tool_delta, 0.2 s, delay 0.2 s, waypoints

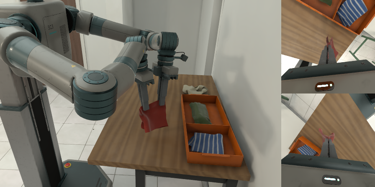R 16 459 789, 13 99 -1, -46 7 89, 3. L 85 458 826, -8 99 -13, 46 -8 -88, 4. Base. Camera 625, 0 45 89, 100 1 0

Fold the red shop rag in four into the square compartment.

R496489495500499492497 L505504494498501492496 B499501500
